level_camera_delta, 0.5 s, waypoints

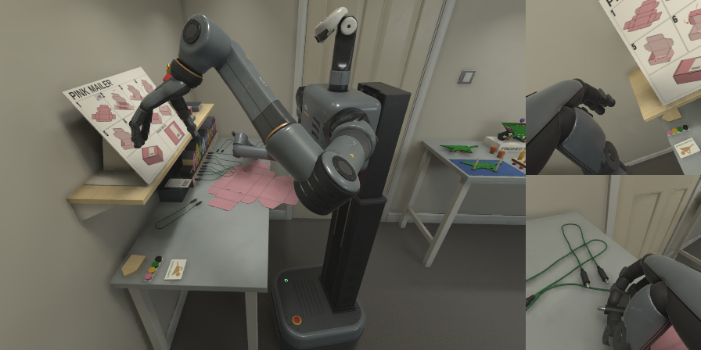R -93 715 1435, -28 88 38, 86 6 51, 0, tips 16 33 108, 25 55 109, 6 44 68, -13 42 61. L -216 221 549, 0 100 0, 99 0 16, 96, tips 17 13 122, 29 -106 123, 6 -107 125, -18 -107 121. Base. Camera 743, 0 51 86, 100 0 0

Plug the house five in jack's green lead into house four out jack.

R487516530500509500501t501504499i500497498m500500500r500500500 L500500500 B500500500
